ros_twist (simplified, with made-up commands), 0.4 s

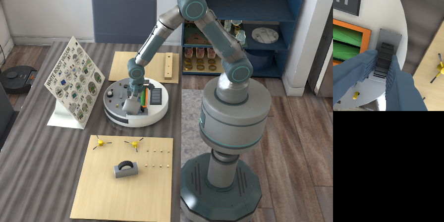R 480 93 848, 1 1 -100, -2 100 1, 19. Base. Camera 337 1475 2103, 0 -74 -67, -100 -2 2

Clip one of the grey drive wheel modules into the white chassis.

twist: {linear: {x: 0.000, y: -0.002, z: -0.038}, angular: {x: 0.00, y: 0.00, z: 0.00}}
gripper: {position: 0.000}
cmd_vel: {linear: {x: 0.000, y: 0.000}, angular: {z: 0.000}}
